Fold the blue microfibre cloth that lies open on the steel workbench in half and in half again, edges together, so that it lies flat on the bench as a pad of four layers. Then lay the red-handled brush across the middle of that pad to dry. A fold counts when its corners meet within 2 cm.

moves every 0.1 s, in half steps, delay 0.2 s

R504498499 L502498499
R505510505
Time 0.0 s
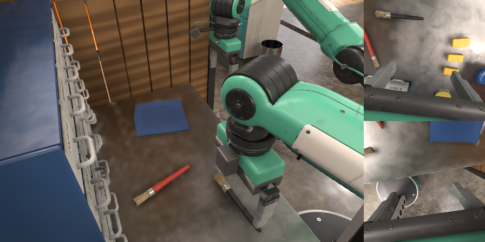C540 R528608437500600500462500592110e588556508 L521599321500600500538500407110e591558260

R509532514500500500492
R512558527
R512582538500500500486e512574527
R504596542500490500500e520542519
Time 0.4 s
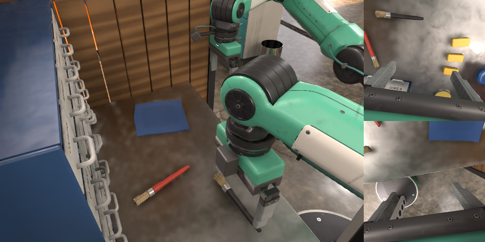C540 R529615440500600500462500592102e589564512 L521599321500600500538500407110e591558260

R498598545502474499491
R483594545503462497500
R463590543501454496490
R440578535499450496500
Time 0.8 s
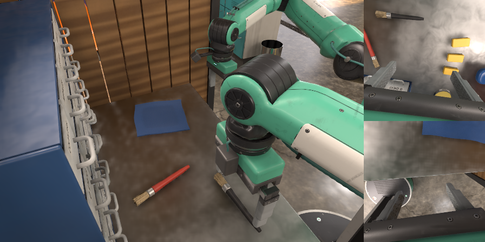C540 R527636450502600501447500585085e592569514 L521599321500600500538500407110e591558260

R421562529499448496491
R407544521499448496500e435672481
R400528513499450498491 L504498499
R395512502499452498500
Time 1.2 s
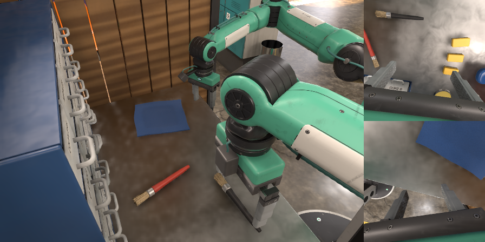C540 R510651457505600501419504559066e582594513 L521599321500600500538500407110e591558260

R392502495499454496492e407612416
R392494489499456496500e407556416
R392488487499456498497e407518416
R390486486498456500500e410498413
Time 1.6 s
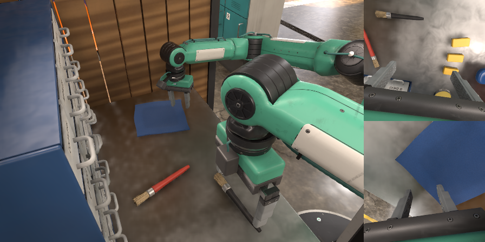C540 R490653458508600501405508531049e569615502 L521599321500600500538500407110e591558260

R390484486496456499500e409482407
R395484485497458497500
R401486483497462497500
R422490484498472500500
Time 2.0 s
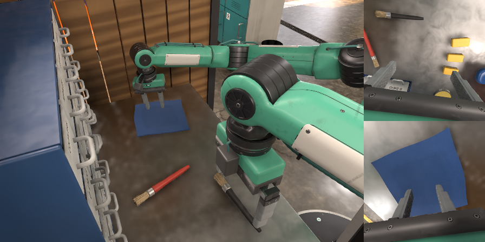C540 R463652456512599501401512495046e545614478 L521599321500600500538500407110e591558260

R447492490
R474494496
R492494498
hold
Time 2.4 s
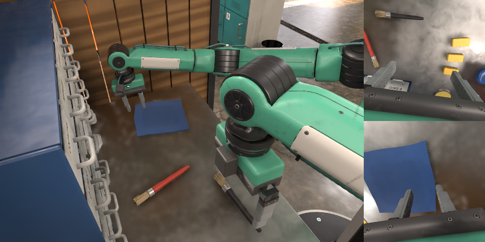C540 R450652454513599502402513483046e535609463 L521599321500600500538500407110e591558260

hold
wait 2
R505496497
R507494497
hold
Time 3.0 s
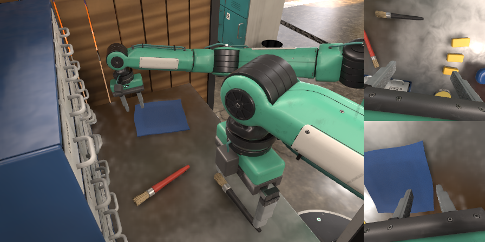C540 R450652453512599502402512483046e535609463 L521599321500600500538500407110e591558260

hold
hold
R504508499
R503534503
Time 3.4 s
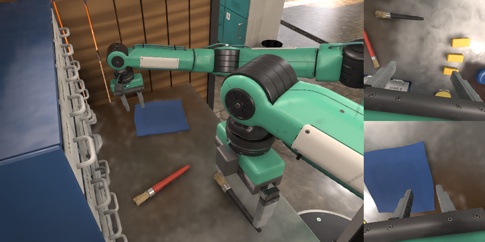C540 R450651453512599502402512483046e535609464 L521599321500600500538500407110e591558260

R503552507
R503556507
R503546505
R504536501
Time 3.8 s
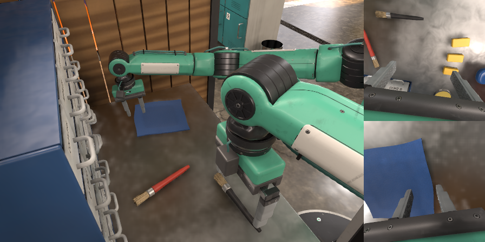C540 R450659454512599502402512483046e536612463 L521599321500600500538500407110e591558260

R502524499
R504512499
R504510499
R504506499
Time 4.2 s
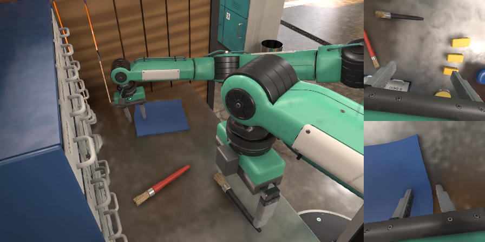C540 R450666455511599502402512483046e536615463 L521599321500600500538500407110e591558260

R504506499501500496488
R504504499499500494500
R506504499500500492483
R507502497502500492500
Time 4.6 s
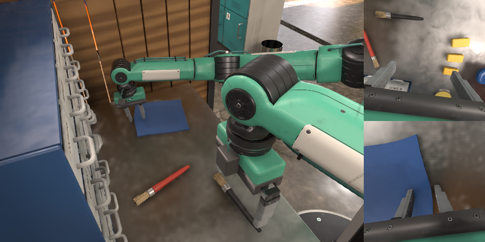C540 R450666455512599502402512483035e536615463 L521599321500600500538500407110e591558260

R506502499502500492490
R506502499502500492490
R506500499502500492493
R506500499501500494493
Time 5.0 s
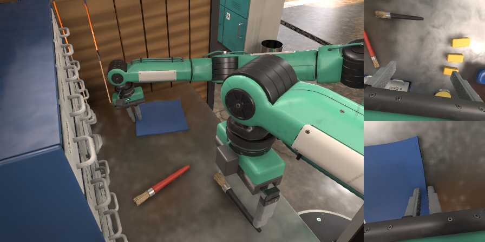C540 R450666455516599503403517483015e534613459 L521599321500600500538500407110e591558260

R506500499501500494495
R506502499501500494500
R506504499501500494500
hold
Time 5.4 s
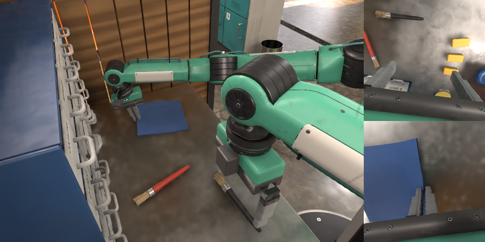C540 R450666455521598504404522483006e531610452 L521599321500600500538500407110e591558260

hold
hold
R508496500499502512500
R510488500496502524500
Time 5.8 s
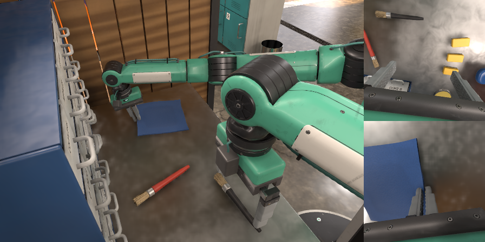C540 R450666455523597504404523483006e530609450 L521599321500600500538500407110e591558260

R515480506493500529500
R521472505492500533500
R530468505493500537490
R537468507493500537500
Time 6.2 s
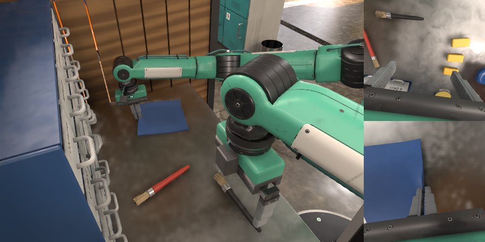C540 R451663455506600501402507483004e538616466 L521599321500600500538500407110e591558260

R545468509491500537500
R553468510491502539500
R561468512493502539500
R565466511493500539500
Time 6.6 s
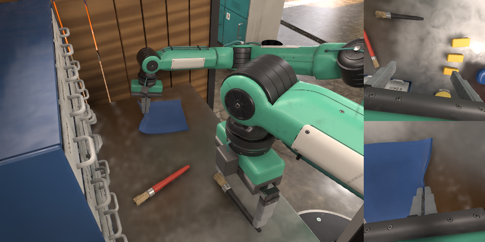C540 R461656457475597496405475484003e560617494 L521599321500600500538500407110e591558260

R568464510494500535500
R570468508494500525500
R570478508497498514500
R568496510
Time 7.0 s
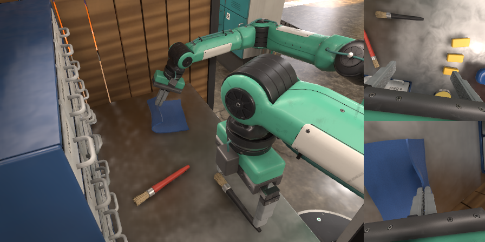C540 R475650459452588493414452486003e580597512 L521599321500600500538500407110e591558260

R566514509e542426514
R557526509
R550532508
R542534506
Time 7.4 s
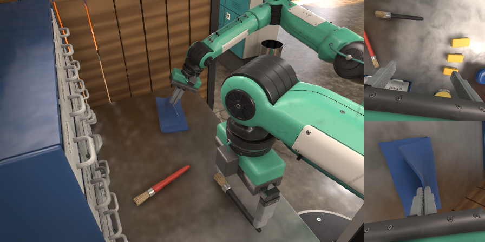C540 R487652461451587492415450485003e588582515 L521599321500600500538500407110e591558260

R532528503
R524520504
R520514503
hold
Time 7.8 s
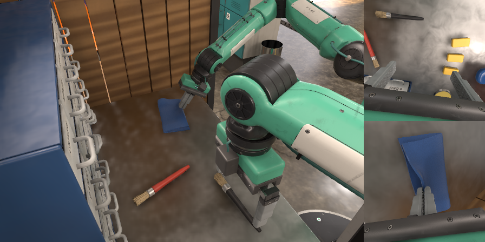C540 R495659462451587492415450485003e592574515 L521599321500600500538500407110e591558260

hold
hold
R502498499
hold
R503498497
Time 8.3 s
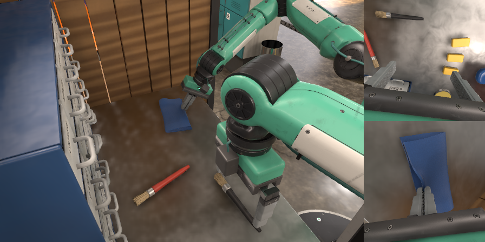C540 R496660463451587492414450485003e592573515 L521599321500600500538500407110e591558260

R501498494
R500498492
R501498494500500502519
R505494497
R510492500500500500511
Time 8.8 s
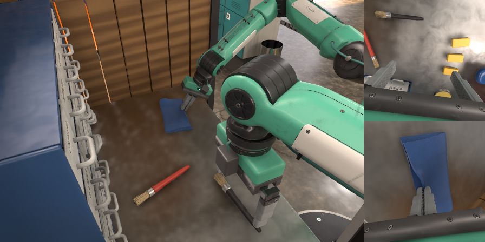C540 R496660462451587492414450485004e592574515 L521599321500600500538500407110e591558260

R516482502
R518470504500502500504
R515460508491512494500
R509458512481528485505
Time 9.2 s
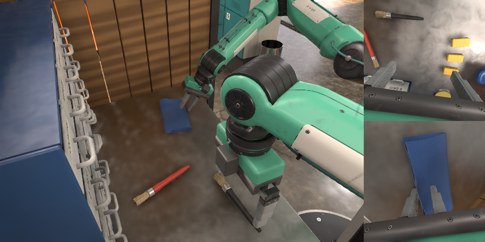C540 R498658462451587492414450485029e594570515 L521599321500600500538500407110e591558260

R502462519474542478500
R494470525473548475504
R487476528473552473500
R483480529476552472504
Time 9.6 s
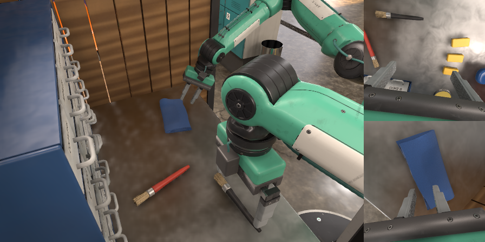C540 R499651465458590490409458508034e596568515 L521599321500600500538500407110e591558260

R479488530478552472500
R477492529480554471505
R475496529483556469500
R475500529485554470500
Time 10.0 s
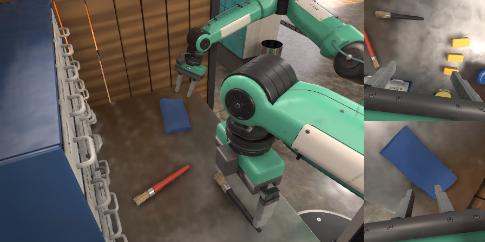C540 R495647471472595486415482549042e593573516 L521599321500600500538500407110e591558260

R476504525488554471500
R478506522490554471500
R484508517493554470500
R489506510495550470503
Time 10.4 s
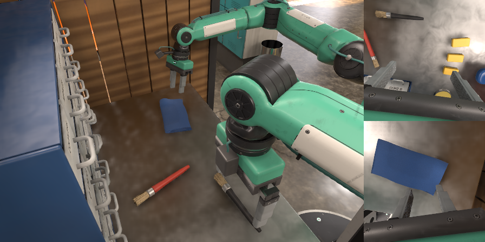C540 R488647478490598482445509583047e582593513 L521599321500600500538500407110e591558260

R495504503497538477500
R500500502499526485500
R502498500501514494500
hold
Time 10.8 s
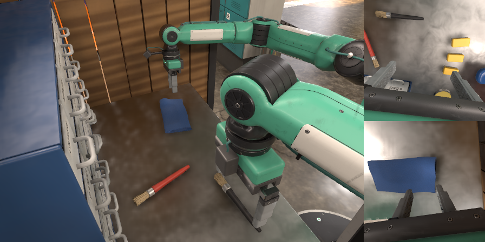C540 R485649481502598479476521595047e576603509 L521599321500600500538500407110e591558260

R504498499500500500500
hold
hold
hold
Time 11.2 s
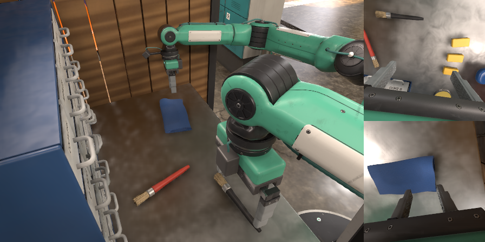C540 R485649481504598479483521596050e574605508 L521599321500600500538500407110e591558260

R499506498
R482532496
R470554495
R469560493
R477554494
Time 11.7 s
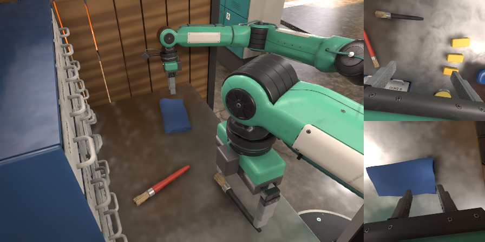C540 R482654480504598479483521596050e571610505 L521599321500600500538500407110e591558260

R491542496
R500528498
R502518499
R502514500
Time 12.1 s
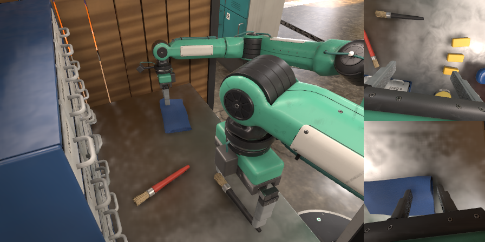C540 R478664480503598479483521596049e568615502 L521599321500600500538500407110e591558260

R502510499
R502506499497500497488
R502506499494500499500
R503504495490500500482
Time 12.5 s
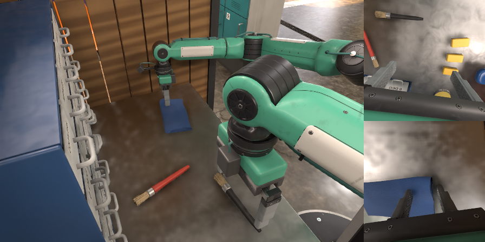C540 R478665480503598480483520596049e568615502 L521599321500600500538500407110e591558260

R504500493488500499500
R504498493490500498490
R504500493490500498490
R505498495494500499492
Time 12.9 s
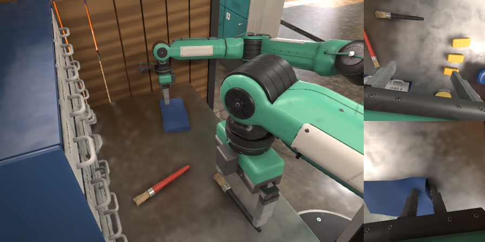C540 R478665480504597474483526595017e568616501 L521599321500600500538500407110e591558260

R505498497504500501492
R505502497514500503495
R505504497518500504495
R504506499518500502500
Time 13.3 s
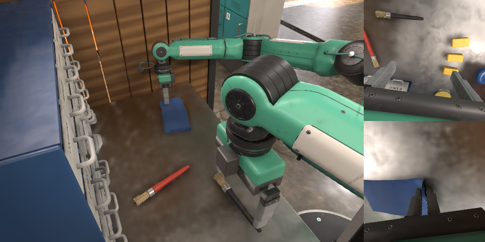C540 R478664479504596474483527595009e568615502 L521599321500600500538500407110e591558260

hold
hold
hold
hold
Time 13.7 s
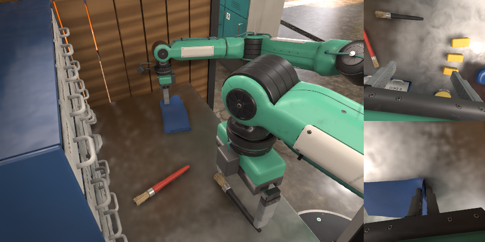C540 R478664479503598482483518597009e568615502 L521599321500600500538500407110e591558260

hold
R505494497506500501500
R506480493508500502500
R508458485514498503500
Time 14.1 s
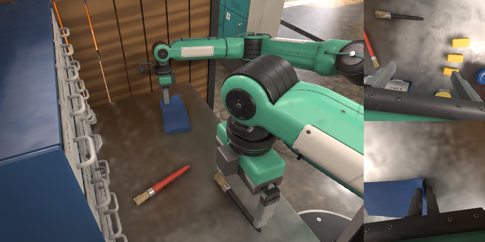C540 R478663479503599483483517597008e568614502 L521599321500600500538500407110e591558260

R507438477522500503500
R510430467528500504500
R512436460534500506500
R513448454535500506500
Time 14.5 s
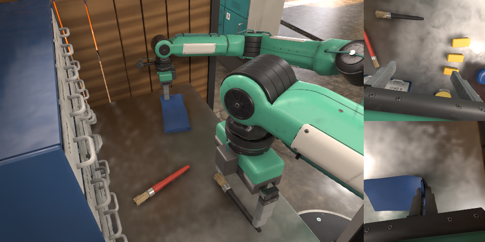C540 R479654475501600494483506598005e568613502 L521599321500600500538499407110e591558260

R511460451537500507490
R511472451537500507500
R512482449537500507500e464498469
R512492447537500507500e462488468
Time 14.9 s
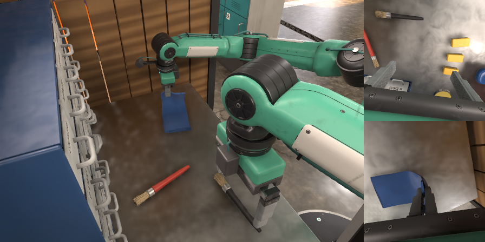C540 R481645465496598521483479596004e562613498 L521599321500600500538500407110e591558260

R512502447537500507500e461484466
R512518447537500507500e459478464
R511528451535500506500e459466464
R509534461527500506500e465478465
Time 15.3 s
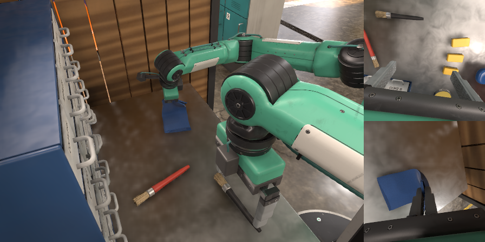C540 R483645454492588547485452587004e555611492 L521599321500600500538500407110e591558260

R508534473519500505500e476496472
R508526483510500500500e484504480
R506516491504500501500e489504485
R503506495502500500500
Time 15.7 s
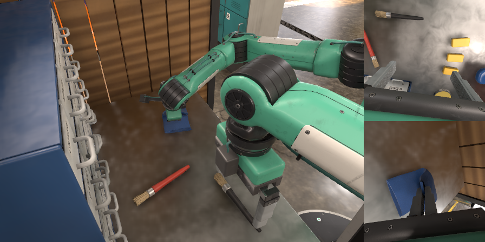C540 R484652446489577562487437576004e548606485 L521599321500600500538500407110e591558260

hold
hold
R502498500
hold
hold
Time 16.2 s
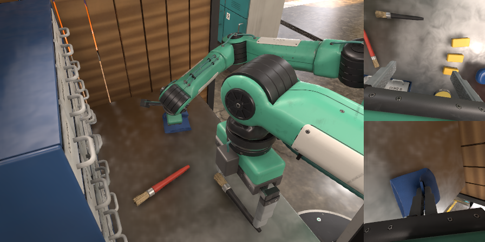C540 R484654446489577563487436576004e547607484 L521599321500600500538500407110e591558260

hold
hold
R502498500
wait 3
R506504491
R508510481
R508514475
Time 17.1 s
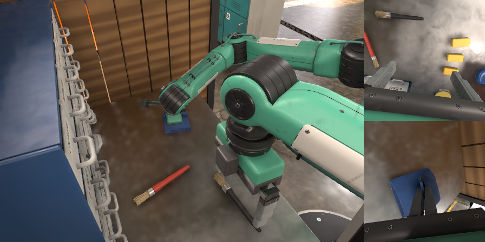C540 R484654446489577563487436576004e547607484 L521599321500600500538500407110e591558260

R508514475
R507512477
R507510481e489502485
R506506485e489492487
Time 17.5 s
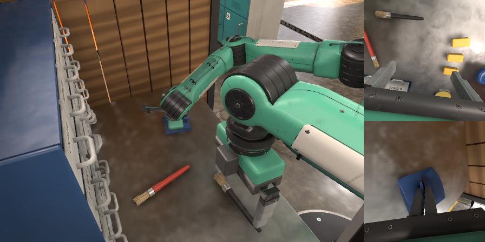C540 R485658441489577563487436576004e545609481 L521599321500600500538500407110e591558260

R504502491e492496490
R503500495e496500493
Re497500495
hold
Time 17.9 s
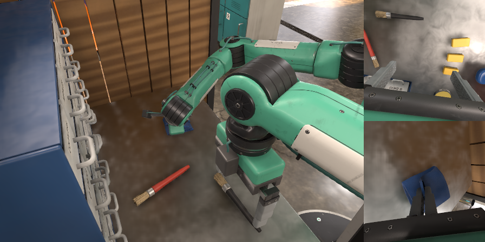C540 R486659438489577563487436576004e544608480 L521599321500600500538500407110e591558260

hold
R503494495500500500518
R505490489500500500521e490490489
R506482485e490486489
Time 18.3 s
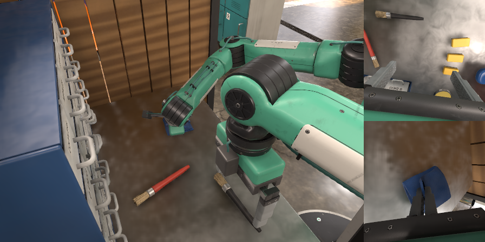C540 R486660438489577563487436576004e544608479 L521599321500600500538500407110e591558260

R508472483498500501505e492480492
R513462478484500498500e499464506
R518456475466500494507e511462523
R523456479453500491500e526476539
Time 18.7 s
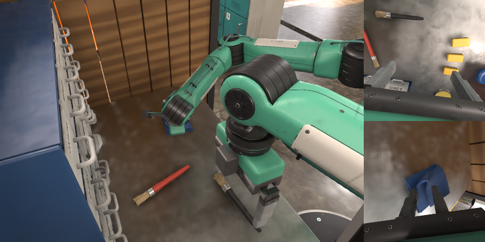C540 R487656435489578561487438577030e543602479 L521599321500600500538500407110e591558260

R525462483447500490505e536486548
R524470487445500489500e541490551
R519478490449500490500
R514486495459500492500
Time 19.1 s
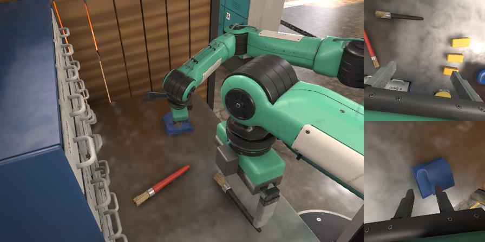C540 R491648431494593536484464592042e548599487 L521599321500600500538500407110e591558260

R507492497472500496500
R504498499486500499500
R502498499
hold
